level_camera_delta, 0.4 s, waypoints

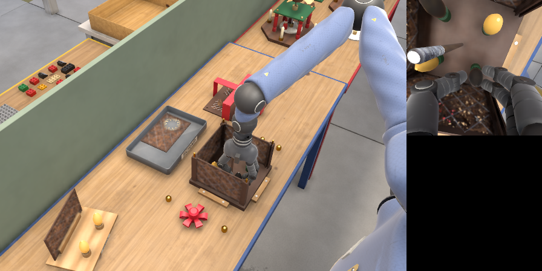R 143 1079 850, 0 100 -1, 94 0 -33, 27, tips 0 -25 177, 15 24 178, -15 25 179. Base. Camera 1161, 2 72 70, 100 -2 0

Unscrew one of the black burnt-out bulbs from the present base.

R500501500500547499501t500499500i500500500m500499500 B500501500
